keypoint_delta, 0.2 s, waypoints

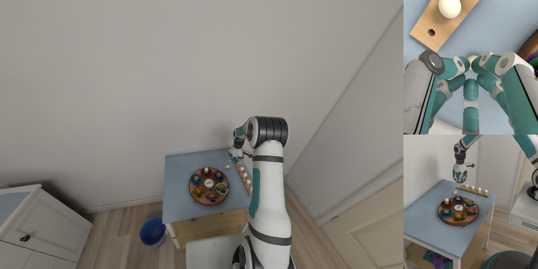R 237 767 636, 1 100 0, -100 1 3, 14, tips 0 -15 146, 14 -4 146, 9 13 146, -9 12 146, -14 -4 146. Base. Camera 873, 0 63 77, 100 0 0

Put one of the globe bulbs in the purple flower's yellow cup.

R500500500505500500496500500t500500501i501500501m500500501r499501501l498499501 B500500500
